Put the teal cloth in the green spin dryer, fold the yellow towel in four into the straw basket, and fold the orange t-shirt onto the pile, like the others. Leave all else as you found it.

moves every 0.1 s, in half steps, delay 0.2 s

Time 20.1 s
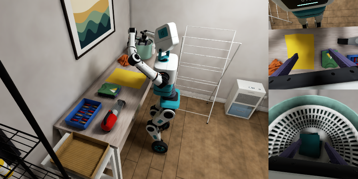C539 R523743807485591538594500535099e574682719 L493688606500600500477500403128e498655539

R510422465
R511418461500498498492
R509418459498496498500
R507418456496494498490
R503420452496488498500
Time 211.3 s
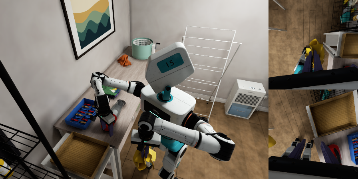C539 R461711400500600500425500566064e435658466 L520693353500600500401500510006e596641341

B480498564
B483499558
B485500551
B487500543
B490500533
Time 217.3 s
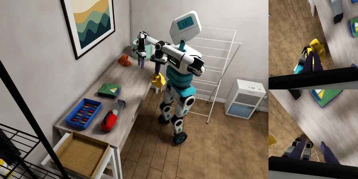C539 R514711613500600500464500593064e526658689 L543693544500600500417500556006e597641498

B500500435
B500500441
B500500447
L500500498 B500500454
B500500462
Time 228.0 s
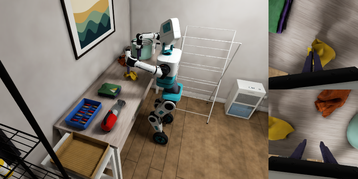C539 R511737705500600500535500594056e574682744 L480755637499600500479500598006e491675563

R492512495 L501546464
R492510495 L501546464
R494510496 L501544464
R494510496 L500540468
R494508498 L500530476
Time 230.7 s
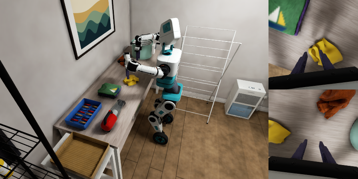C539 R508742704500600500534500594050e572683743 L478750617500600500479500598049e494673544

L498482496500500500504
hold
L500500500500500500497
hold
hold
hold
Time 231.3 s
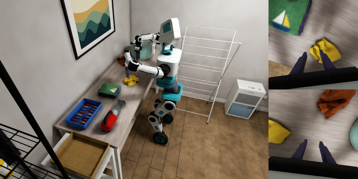C539 R508741704500600500534500594050e572683743 L478745616500600500479499598053e495672543

hold
hold
L502502502500506500500
L506502504500514500503
L512504507498522500500
L513504509498528500497
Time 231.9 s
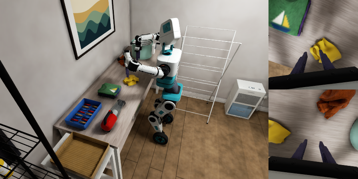C539 R508741704500600500534500594050e572683743 L478745616500600500484499599050e495672543

L513506511500532500500
L513506511500532500493
L515506511500530500500
L515504511500530500500
L513504511500530500500
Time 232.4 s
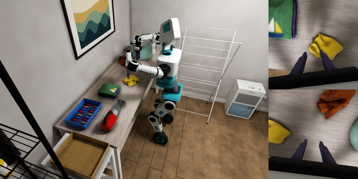C539 R508741704500600500534500594050e572683743 L482747619500600500512500599046e494673545

L513504509500530500497e499498508
L513506509500532500500e499498508
L515506511500532500500
L515504511500530498500
L513504511500530498500
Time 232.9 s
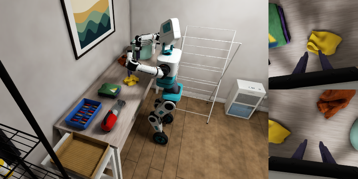C539 R509741704500600500534500594050e572683743 L486748622499600500541501591043e493674548

L513506511500530500500
L513506511500530500497
L513504511500530500500
L513504511500530500495
L513506509500532500500
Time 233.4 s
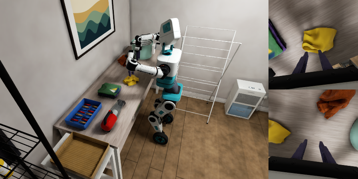C539 R509741704500600500534500594050e572683743 L490749625500600499565501576040e492675550

L513506509500532500500
L515504511500530500500
L515506511500530500500
L513510511500530500500
L513512511500530500503
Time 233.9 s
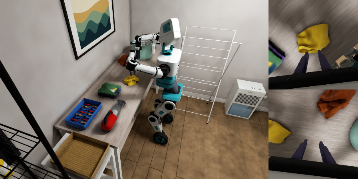C539 R509741704500600500534500594050e572683743 L494751628499600499586501551038e491677553

L515516511502530500500e497504512
L517522513502530500500
L517526513500532500500
L517528513500532500503
L517526511500530500495
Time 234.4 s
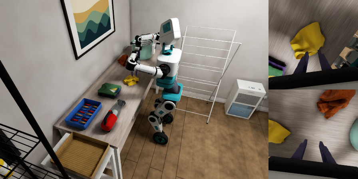C539 R509741704500600500534500594050e572683743 L498756631499600500596501527041e490679557

L517526511500530500500
L517526513500530500500
L515526513500530500500
L515530511500528498500
L513532509500526500500
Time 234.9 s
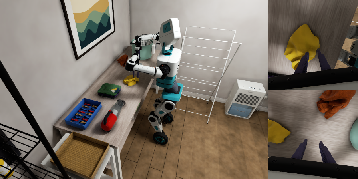C539 R509741704500600500534500594050e572683743 L503763634499600500600501498036e488683562

L510536507500518500500
L506534504
L502522502
hold
hold
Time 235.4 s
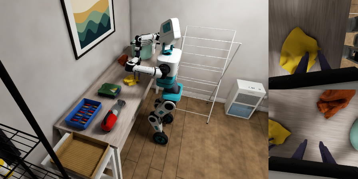C539 R508741704500600500534500594050e572683743 L505771636500600500599500485036e487688565

L500502498500502500500
hold
hold
L502500504500498500500
L504500506500498502500
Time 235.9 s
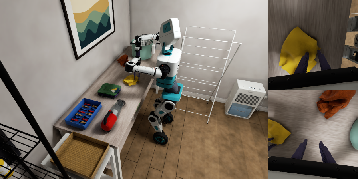C539 R509741704500600500534500594050e572683743 L505771636499600500599501484036e487688565

L503500510502500504500
L505500510502500506500
L505506510
L502512506500500502500e501496510
L500518502
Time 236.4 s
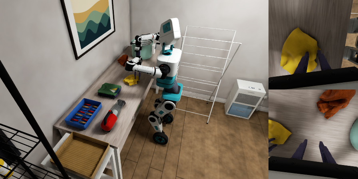C539 R509741704500600500534500594050e572683743 L506772638496600501599505485036e488687568

L500520502
L500518500
L500514500
hold
hold
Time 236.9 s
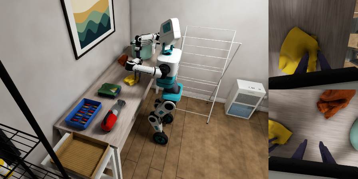C539 R509741704500600500534500594050e572683743 L506776638495600500599505485036e487688569

hold
hold
hold
hold
hold
L502504500
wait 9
L500504500
L500506500
hold
hold
hold
L502506500
L502506500500500498490
L502506500500500498490
L502506500500500498490
hold
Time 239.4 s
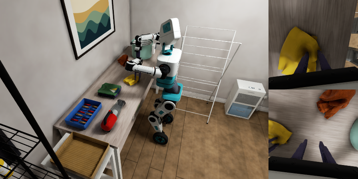C539 R509741704500600500534500594050e572683743 L506776638494600501599506485036e487688569

L502506498500500498494
hold
L504506498
hold
hold
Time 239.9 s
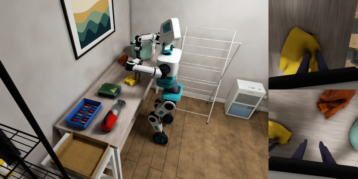C539 R509741704500600500534500594050e572683743 L506776638494600501599506485026e487688569

L502508498
L502508498498500498492
hold
L506508498
hold
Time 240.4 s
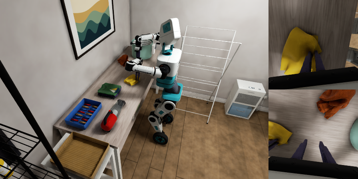C539 R509741704500600500534500594050e572683743 L506776639494600501599506485013e487688569

L504506498500500498495
hold
L504508496498502496495
hold
L504508498498500498500
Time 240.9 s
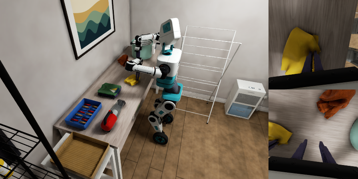C539 R509741704500600500534500594050e572683743 L506776639494600501599506485002e487688569

L506508498
hold
L504508496500500498500
hold
hold
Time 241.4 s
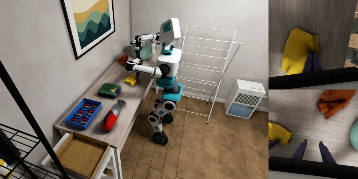C539 R509741704500600500534500594050e572683743 L506776638494600501599506485002e487688569

hold
hold
R500502496500502500503 L504502498500502496500
R501502490500506500496 L502496498
R501504482500510500500 L500488500502504494500
R502508476500514500493 L498476500507508492500
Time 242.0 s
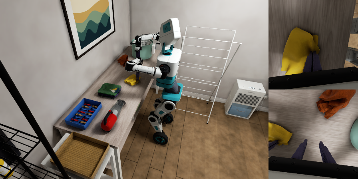C539 R509742703500600500536500593050e571683743 L506776638495600502599505484002e487688568

R502510472500518500500 L494470500509508491500
R502510470500520500488 L492468501509508493500
R504510468498518500500 L486470501509508493500
R504512468496518498500 L480472499513506493500
R502514466496518498500 L474474496514504495500
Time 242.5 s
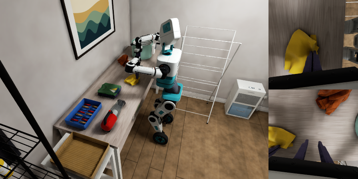C539 R509744695500600500551500586041e568683741 L505768639503600509597499477002e487688560

R502516464496518496500 L470474496514506495500
R502514464496518496500 L468474498516506495500
R502514464496518496496e485496489 L470474498516504495500
R504514464496518496500 L470476494514504497500
R504514466496518498500 L470474496516504497500
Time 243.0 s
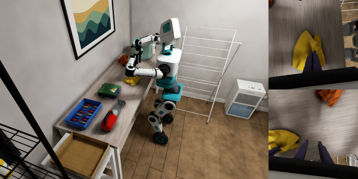C539 R510748686504600496565500576041e564683738 L497761638509597523596498473002e489690547

R502516466496518498500 L468474496516504495500
R502516464496518496500 L468474496516504495500
R502514464494518496500 L470476496514506495500
R502514466494518496497 L470474496514506495500
R502514466496518498507 L472476496514504495500
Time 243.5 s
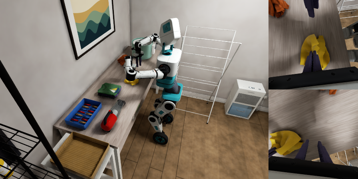C539 R511752676506600492577500564037e559684735 L488754636514592537595498468002e491693538

R502512468498516498500 L474478496514504497500
R502508478498512498500 L480484497510502499500
R501506486498508498500 L488488499506502498500
R500504494
hold
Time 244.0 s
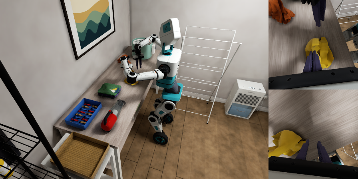C539 R511755669507599489585500553034e556685733 L482748636518587546594499465002e492696533

L500500500
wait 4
R500502498500498500500
R500504494500494502500
R501506488500488502500
R501508484502486502500
R501510484502484502500
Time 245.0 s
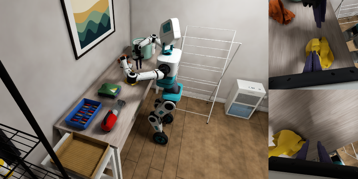C539 R511756668507599489583500555034e555685732 L482748636518587546594499465002e492696533

R501510484502484502500e489494487
R501510484502484502500
R501508484502484504500
R501510484502484504500 L500500500502500500500
R501510484502484502500
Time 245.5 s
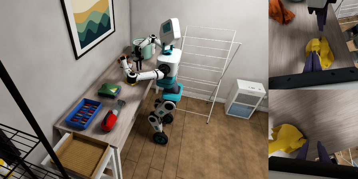C539 R512758663506599492574501567034e552685729 L482748636518587546594499465002e492696533

R501510484502484502500
R499510486502486502503
R499510484502484502500
R501510484502484502500
R501508484502484504500
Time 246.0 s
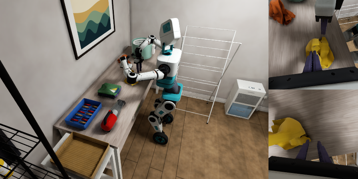C539 R512761659505600494563501578034e548686726 L482748636518587546594499465002e492696533

R501508484502484504496
R501510484502484502500
R499510484502484502495
R499510484502484502505
R501510484502486502500
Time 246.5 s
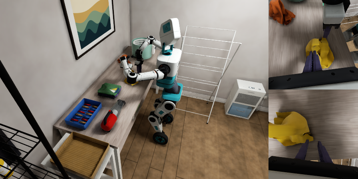C539 R512763655503600497550501586037e545687722 L482748636518587546594499465002e492696533

R501510484502486502500
R499510484502484504500
R499516486502486502500
R501526490502490502500
R500536496
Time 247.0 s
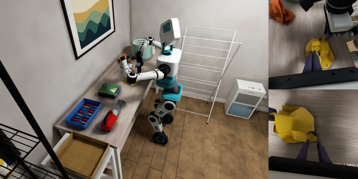C539 R512766650501600499537501593032e542688718 L482748636518587546594499465002e492696533

R502540498
R500534500e496512498
R500524500e498508500
R500512500e498504498
hold
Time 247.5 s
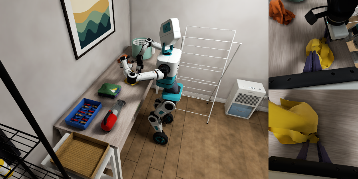C539 R512775650500600500534500594032e540692717 L482748636518587546594499465002e492696533

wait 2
R500500500
R500502500
R500504500
hold
R500502500
